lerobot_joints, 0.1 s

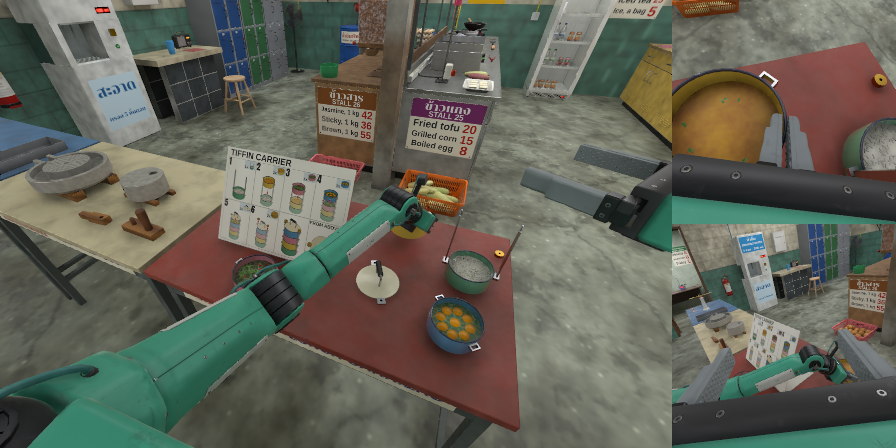R joints 45 32 -9 137 -115 69 16, 509 -127 483, 63 78 -7, 78 -63 -2, 110. L joints 55 2 -39 56 -147 54 0, 860 -10 98, 62 -38 -68, -52 -85 0, 5. Torso joints 592. Base. Camera 137 26 643, 73 25 -63, 32 -95 0
{"right_j1.pos": 45.3, "right_j2.pos": 32.1, "right_j3.pos": -9.2, "right_j4.pos": 137.0, "right_j5.pos": -115.1, "right_j6.pos": 68.9, "right_j7.pos": 15.9, "right_grip.pos": 100, "left_j1.pos": 55.1, "left_j2.pos": 2.0, "left_j3.pos": -39.3, "left_j4.pos": 56.3, "left_j5.pos": -146.7, "left_j6.pos": 54.2, "left_j7.pos": -0.1, "left_grip.pos": 5, "t1.pos": 591.5, "forward.pos": 0.0, "left.pos": 0.0, "turn_left.pos": 0.0}

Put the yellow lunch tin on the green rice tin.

{"right_j1.pos": 45.3, "right_j2.pos": 32.1, "right_j3.pos": -9.2, "right_j4.pos": 137.1, "right_j5.pos": -115.1, "right_j6.pos": 68.9, "right_j7.pos": 15.9, "right_grip.pos": 100, "left_j1.pos": 56.0, "left_j2.pos": 2.7, "left_j3.pos": -39.3, "left_j4.pos": 57.8, "left_j5.pos": -144.5, "left_j6.pos": 55.7, "left_j7.pos": -2.3, "left_grip.pos": 0, "t1.pos": 591.7, "forward.pos": 0.0, "left.pos": 0.0, "turn_left.pos": 0.0}
